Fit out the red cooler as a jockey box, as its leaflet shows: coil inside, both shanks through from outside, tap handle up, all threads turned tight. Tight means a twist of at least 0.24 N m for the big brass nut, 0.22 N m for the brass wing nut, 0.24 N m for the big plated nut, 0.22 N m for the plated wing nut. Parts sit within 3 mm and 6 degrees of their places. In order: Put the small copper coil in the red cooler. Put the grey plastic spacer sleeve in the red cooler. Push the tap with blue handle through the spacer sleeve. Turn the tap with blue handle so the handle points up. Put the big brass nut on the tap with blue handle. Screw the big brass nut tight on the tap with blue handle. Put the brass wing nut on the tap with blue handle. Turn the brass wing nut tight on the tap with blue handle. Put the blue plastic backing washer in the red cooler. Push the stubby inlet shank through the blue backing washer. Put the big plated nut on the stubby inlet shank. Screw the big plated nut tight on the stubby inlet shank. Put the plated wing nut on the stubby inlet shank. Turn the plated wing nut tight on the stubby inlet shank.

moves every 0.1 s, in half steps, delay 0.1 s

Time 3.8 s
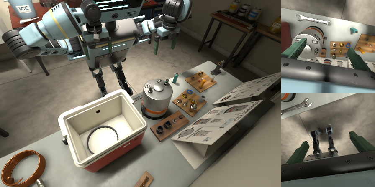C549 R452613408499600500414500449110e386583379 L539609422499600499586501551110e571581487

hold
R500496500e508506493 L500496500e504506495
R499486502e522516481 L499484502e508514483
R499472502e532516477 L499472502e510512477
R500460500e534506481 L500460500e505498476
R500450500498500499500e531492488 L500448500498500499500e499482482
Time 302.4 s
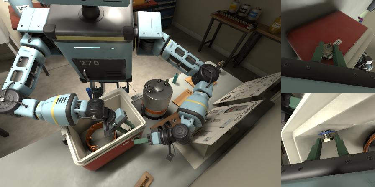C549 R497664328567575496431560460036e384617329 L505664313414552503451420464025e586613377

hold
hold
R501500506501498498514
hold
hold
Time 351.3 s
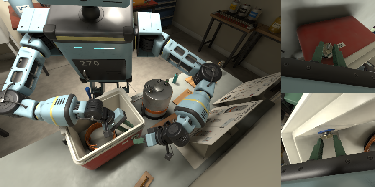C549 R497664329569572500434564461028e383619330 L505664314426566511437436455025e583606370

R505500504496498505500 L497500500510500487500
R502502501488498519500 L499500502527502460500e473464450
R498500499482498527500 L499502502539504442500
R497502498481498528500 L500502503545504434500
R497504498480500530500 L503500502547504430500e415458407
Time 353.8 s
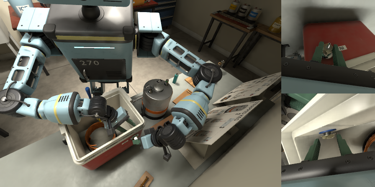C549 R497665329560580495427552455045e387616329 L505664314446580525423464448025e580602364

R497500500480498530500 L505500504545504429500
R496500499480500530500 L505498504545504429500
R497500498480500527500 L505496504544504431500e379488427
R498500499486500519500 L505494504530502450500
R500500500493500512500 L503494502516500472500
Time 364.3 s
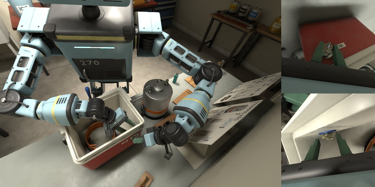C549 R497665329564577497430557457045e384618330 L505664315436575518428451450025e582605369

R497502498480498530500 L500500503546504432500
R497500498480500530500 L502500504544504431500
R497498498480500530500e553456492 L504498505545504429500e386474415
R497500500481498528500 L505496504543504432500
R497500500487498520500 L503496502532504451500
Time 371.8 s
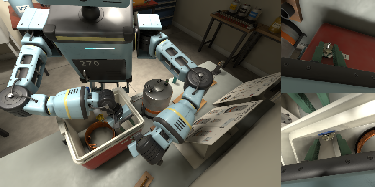C549 R497665329547587487421536450046e396609327 L505664315475586544416504445025e562595347

R502500501521502468500 L494498498456496569500
R505498504521500468500 L493498500456496569500
R505498504519500472500 L493496500458498566500
R505498504513500480500 L494496498471498546500e529530552
R503498502504500491517 L493496500487500520500
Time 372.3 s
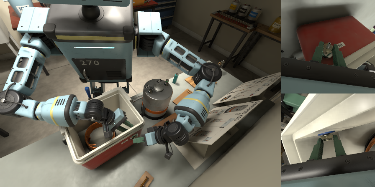C549 R497665329569573500434563461028e383619331 L504664315426566511437436455025e584606371

R503498502496500505500e510486493 L494498501510500487500
R500500503487498518500 L496500502527502460500
R497502500482498527500 L499500502540504443500
R496502499481498528500 L500500503546504435500e431454409
R497502498480498530500 L502500504547504430500
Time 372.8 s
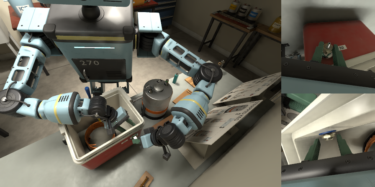C549 R497665329562578496429554456045e387616329 L504664315441578521425457449025e580602364

R497500498480500530500 L505498504545504429500
R498500499480500530500 L505498504547504428500
R498500499481498528500 L506496502544504431500e379486427
R498500499487498520500 L506494502530502450500
R498498499493500512500 L504494501515502474500
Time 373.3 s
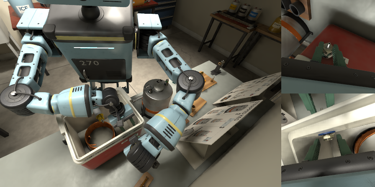C549 R497665329537591481418523447045e400607327 L505664316499580560421536451025e553595342

R500498503 L503496502506500489500
hold
hold
hold
R502500501506500489475 L500500500488500523500
R502500501513500480500e460518500 L500500500472500547500
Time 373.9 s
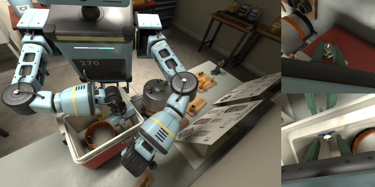C549 R497665329534592479417519447045e403605327 L505664316504578563424544451025e547595339

R502500501518502473500 L498500499462498561500
R503500502519502472500 L497500498457498568500e610514577
R502500504520502470500 L494500498456496569500
R505500504520500470500 L494498498456496569500
R506500505520500470500 L492498497456496569500
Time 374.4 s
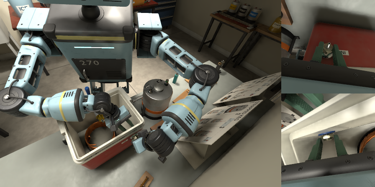C549 R497665329555583492424545453032e390613328 L504664316458584534418481445025e573598356

R505498506519500472500 L492496497457496565500e555544581
R504498505513500480500e476520509 L492496497470496547500e532530554
R504498505507500490513 L494496498486498522500
R502500504496498505500 L494498498507500488500
R500504500488498519500 L496500499527502460500
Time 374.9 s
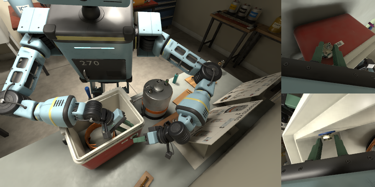C549 R497664329571571501435566461040e382620331 L504663315423563509440433457025e585607373

R498500499482498527500 L499500502539504442500
R497502498481500528500 L500500503543502435500e434454411
R496502499480500530500 L503500502546502432500
R496500499480498530500 L503498502545504429500
R497498498480498530500 L506496502547504428500e383474415
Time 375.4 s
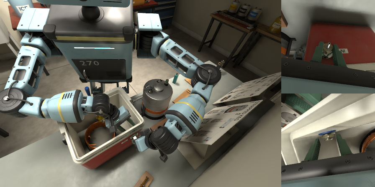C549 R497665329553584491423543453045e392613328 L504664315461585536418486445025e571598354

R497500498481500528500 L506496502543504432500
R498500499486500519500 L504496501529502452500
R502502501493500510475 L503496502512502477500
R502500501504500495500 L502498501492500511500
R502500501513500482500 L500500500474498541500e577494537
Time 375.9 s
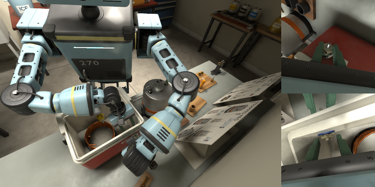C549 R496665329535591479417520447045e402606327 L505664316503579562423541451025e548595340

R502500501518500473500 L498502499463498560500
R503498502519502472500 L498500499458498566500
R505498504520502470500e452530507 L496500499456498569500
R505498504520502470500 L494498498456496569500
R505498504520500470490 L492498497456496569500e573540589
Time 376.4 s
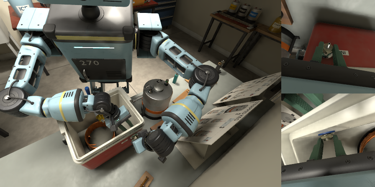C549 R497665329555583492424545453028e390613328 L504664315459585534418482445025e573598356

R505498504519500472500 L492496497455496566500e555542581
R505498504513500480500 L494496498468496546500
R505498504504500491518 L494496498486498522500
R503498502496500505500 L496498499508500489500
R502500501487500518500 L497500500527502460500
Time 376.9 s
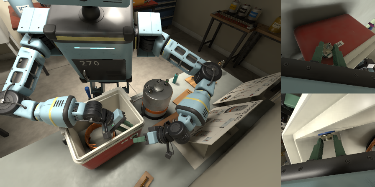C549 R497665329570571501435565461028e382620331 L504663315423563509439433457025e585607373

R498502499484498525500 L499500502539502442500
R497502498481498528500 L500500503545502434500e431452409
R497502498480498530500 L503500502546504432500
R496502499480500530500 L503498502545504429500
R496502499480500530500 L505498504545504429500e385476417
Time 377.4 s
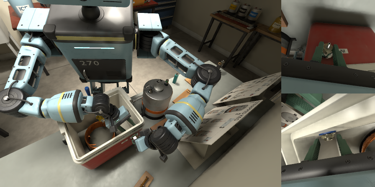C549 R497665329553584491424543452045e392613328 L504664315462585536417486445025e571597354

R498498499481498528500 L506496502543504432500
R498498499487498520500 L506494502532502451500
R499502502493500510475 L503496502512500477500
R502500501504502495500 L502498501492500511500
R503500502513502482500 L500500500474500541500e577494537
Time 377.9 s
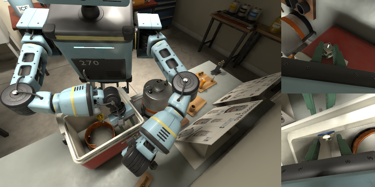C549 R496665329535591479418520447041e402606327 L505664316502578562423541451025e548595340

R502500501516500475500 L498500499463498560500
R503498502519502472500e450530503 L498500499458496566500
R505498504520502470500 L496500499456496569500
R505498504520502470500 L494498498456496569500e589534591
R506498502520502470500 L492496497454496568500
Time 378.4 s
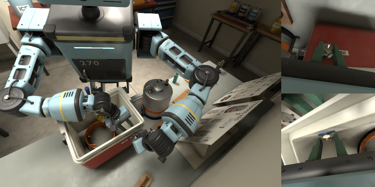C549 R497665329555583492424545453032e390613328 L504664315458584534418482445025e573599356

R506498502519500472500 L492496497457496565500
R505498504513500480500 L494496498470496547500
R503498502506500489513 L494496498486496522512
R503500502496500505500 L496498499508500489500
R502500501487500518500 L499502502527502460500e474462448
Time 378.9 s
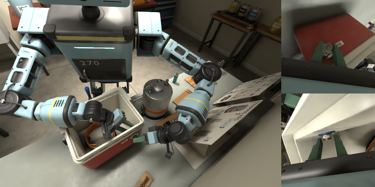C549 R497665329570571501435565461032e382621331 L504663315423564510439433457025e585608373

R500502500484500525500 L504502501539502442500
R497502498481498528500e545458484 L504502501543502432500
R497502498480498530500 L506502502545504429500
R497502498479498532500 L506500502545504429500
R497502498480500530500 L506498502544504431500e387474418
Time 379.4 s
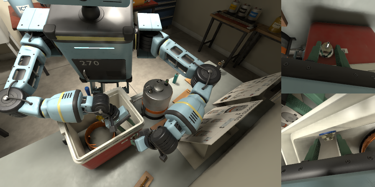C549 R497665329554584491424543452045e391612328 L504664316462585537418487445037e571598354

R498498499481500528500 L506496502542504434500
R498498499487500520500 L503496500529504452500
R497502500493500512500 L502500501516502475500
L502498501507500490500
R502500501
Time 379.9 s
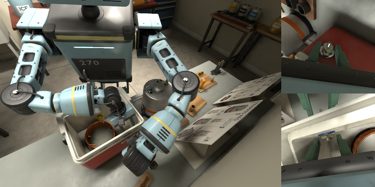C549 R496665329535591479417519447045e402605327 L505663316503578563423542452037e547595339

hold
hold
R502500501507500490475 L498502503486500522475
R502500501513500480500 L495502504471498546500
R502498501518500473500 L496502502460496560500e612500564
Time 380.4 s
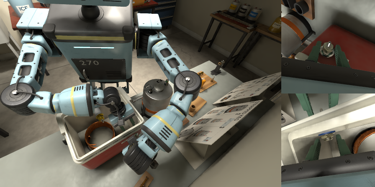C549 R496665329539590482418524448035e402606327 L505663316496581558420532449030e550595341

R503498502520502470500 L494502501455496566500
R504498501520502470500 L493500500456496569500
R506498502520502470500 L493500500456498569500
R506498502520502470500e459532512 L491498498455498571500e570542590
R506496502517502470490 L491498498458496566500e553540580
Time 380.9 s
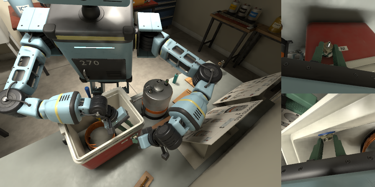C549 R497665329562579496428554457028e388616329 L504663316443579523424460449025e578600361

R503496502511500478500 L491498498470496547500e529534554
R503496502504500491518 L491498498486498522500
R502498501496500505500 L493498500508500489500
R500500500487498518500 L494500501527502460500
R498502499484498525500 L496502502540504443500
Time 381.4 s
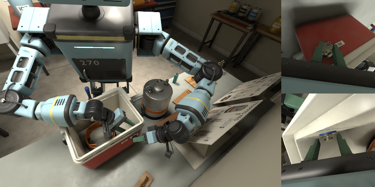C549 R497665329568574500433562459046e383619331 L504663316429569513434441454025e585606372

R497502498481500528500 L498502503543504435500e433456410
R497504498480500530500 L500500503546504432500
R497500500480498530500 L502500504545504429500
R496500499480498530500 L505498504545504429500e386476415
R497500498481498528500 L505496504543504432500
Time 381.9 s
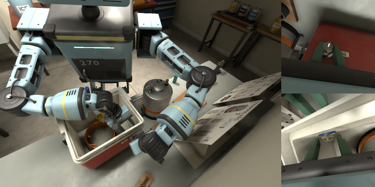C549 R497665329546588486421534450046e394611327 L504664316479586547416509446025e566596350

R498500499487500520500 L505496504532502451500
R502500501493500510475 L503496502514502478500
R503498502504500495500 L503498502493500512500
R503500502513500482500 L502500501474500541500e577494537
R502500501518502473500e452526501 L499502502461498558500
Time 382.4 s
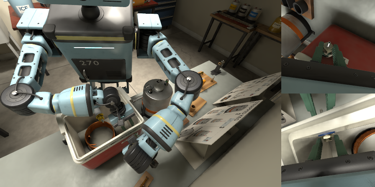C549 R497665329539590482418524448032e401607327 L504663316495582557420531449025e551595341

R503498502519502472500 L497500500458498566500
R503498502519502472500 L496500499457498568500
R505498504520502470500 L493498500456498569500
R505498504520500470500 L491498498455498571500e570542590
R505498504519500472500 L490496497457496568500e553544582
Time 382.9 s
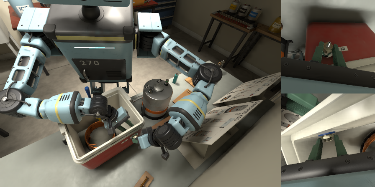C549 R497665329561579496428554456032e388615329 L504663316443579523424460448025e578600361

R505498504513502480500 L491496498470498547500e531534556
R503498502506502489513 L491496498485498524500
R503498502496500505500 L491498498506502489500
R500502500488498519500 L494500501524504461500
R498502499484498525500 L496500502538504443500
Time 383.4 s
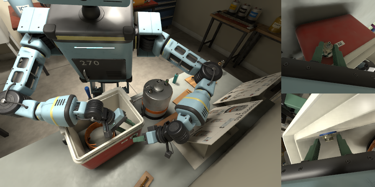C549 R498664329568574499433562459045e383620331 L504663316429569513434441454025e585606372

R496502499481500528500 L499500502545502434500e433452410
R496502499480500530500 L500500503545504429500
R496500499480498530500e551456488 L503500502545504429500
R497500498480498530500 L505498504545504429500
R497500498481500528500 L505496504543504432500e384486431
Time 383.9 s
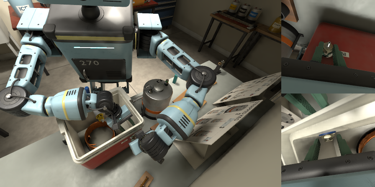C549 R497665329546588486421534449045e394611327 L504664316479585547417510446025e566596350

R498500499487500520500 L505496504530502453500
R500498500493500510475 L503496502514502478500
R502500504504500495500 L502498501492500514500
R503500502513500482500 L502500501474500541500
R502500501516502475500 L500500500461498558500e606502562
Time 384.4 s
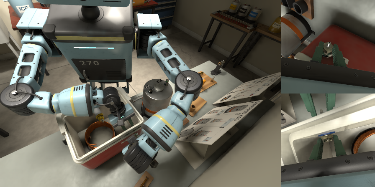C549 R497665329539590481418524448028e401606327 L504663316495582558420531449025e551595341

R503502502519502472500 L497500500457498568500
R505500504520502470500 L496500499456498569500
R505500504523502470490 L494500498456498569500e587536590
R505500504520500470500 L491498498455496571500
R506500505519500472500 L491496496455496566500
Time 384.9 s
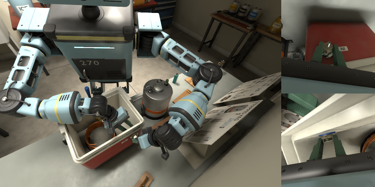C549 R497665329561579496428554456028e388615329 L504663316443579523424461448025e578600361

R506500505513502480500 L491496496467498548500
R505500504506502492517 L491496496483500522500
R505502504492498514500e526476489 L491498498502502494500
R500502500476498535500 L493500500520502470500
R497500498466498549500 L497500500530502453500e463458435
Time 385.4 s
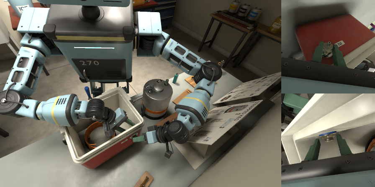C549 R497665329564577497430557457045e384619330 L504663316428568512435439454025e585607373

R492502497464498555500 L499500502534502448500
R495500496474500541500 L499498502524502461500
R498498499486500522500 L500498500514502478500
hold
hold
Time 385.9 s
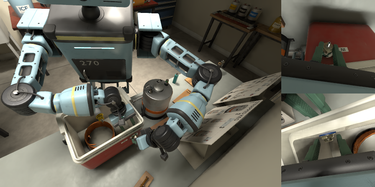C549 R497665329535591479417519447045e402606327 L504663316453583530420474446025e576599359

hold
R497502500
R496502502500500500475
hold
hold
hold
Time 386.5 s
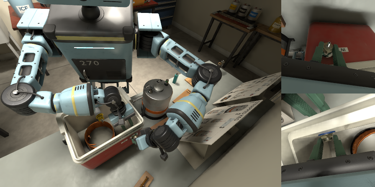C549 R496665329535591479417519447028e402606327 L504663316453583530420474446025e575599359

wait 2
R500500500500500500490 L497498500486500522500
L494498501472498544500
L493498502464496555500e549536572
L493496500462496557500
L493496500473498542500
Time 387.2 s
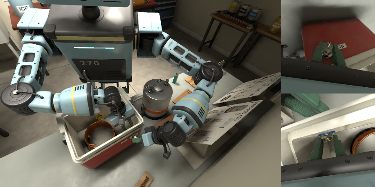C549 R496665329534592479417519447027e402606327 L504663316437575519428452450025e583604369

L493496500485498524500
L493496500494500511500
L493496500496500505500
hold
hold
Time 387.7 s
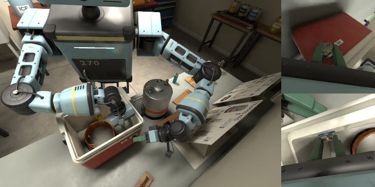C549 R496665329534592479417519447027e402606327 L504663316419559506444428460025e586609376

L494496501500500503513
hold
hold
hold
L500502500504500495500
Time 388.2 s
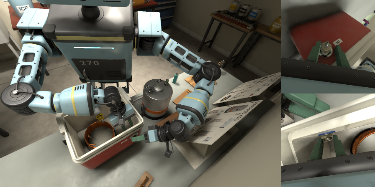C549 R496665329535591479417519447027e402606327 L503663316419558506445427460038e586609376

L499502502521504468500
L500504503540506440500e460448423
L504502501549504424500
L509502502550502420500
L509500502551504418500e393454395
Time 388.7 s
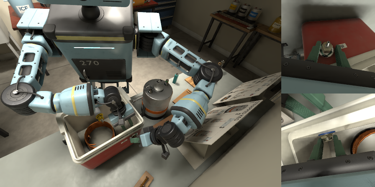C549 R496665329535591479417519447027e402606327 L503663316444579525423463448038e578601362

L509498502547504423474e383464405
L506496499529502452500
L503498500512502481500
hold
hold
